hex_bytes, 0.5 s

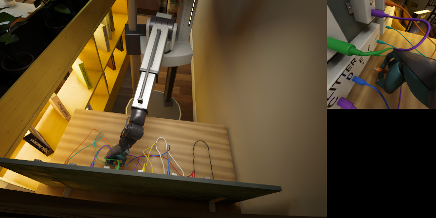R -154 854 241, 14 85 -50, -98 20 7, 0, tips 17 36 105, 21 57 103, 7 33 70, -8 29 64, -17 31 56. Base. Camera 899, 8 81 58, 100 -9 0

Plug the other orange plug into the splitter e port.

89D80484782A7EC813FED7EF7C18317EE8388398007FF7F3800800800800800800800800800
